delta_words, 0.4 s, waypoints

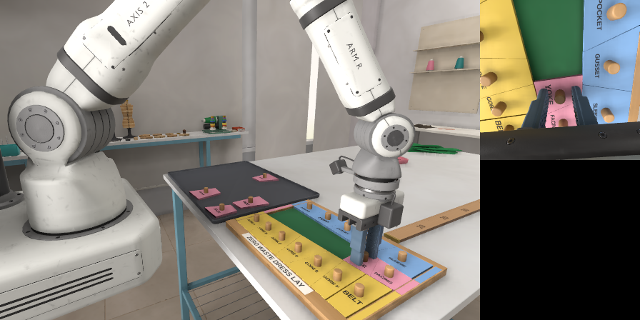R 228 290 422, -1 100 1, 88 0 48, 30. Base. Camera 318, 0 25 97, 100 0 0

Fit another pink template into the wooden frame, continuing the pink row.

R left 13 up 29 away 10 tipaway 0 B500500500
